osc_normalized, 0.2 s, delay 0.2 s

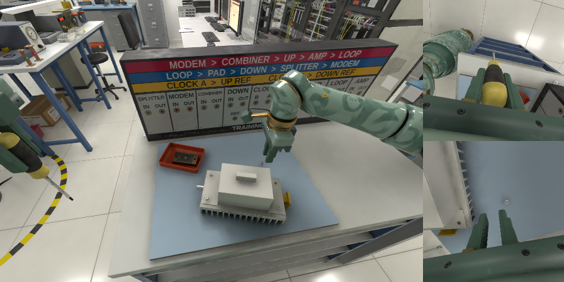R 482 -224 96, -1 1 -100, 99 -11 -1, 20. L 394 291 265, 0 0 -100, 100 4 0, 29. Base. Head -7 44. Camera 161 -10 492, 71 -9 -70, -12 -99 0

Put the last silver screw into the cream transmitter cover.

[0.023, -0.001, -0.038, 0.000, 0.000, 0.011, 0.64, 0.000, 0.000, 0.000, 0.000, 0.000, 0.000, 1.00, 0.000, 0.000, 0.000, 0.000, 0.000]
